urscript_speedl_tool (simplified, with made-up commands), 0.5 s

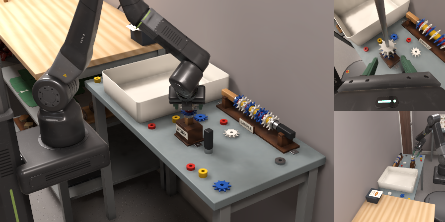R 42 826 1517, 6 75 66, 100 0 -8, 66. Base. Camera 979, -2 49 87, 100 4 0

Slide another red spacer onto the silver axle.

speedl(in_tool([-0.211, 0.014, -0.014, 0.12, 0.00, -0.13]), a=5)
rq_move(152)
set_base([0.000, 0.000, 0.000])
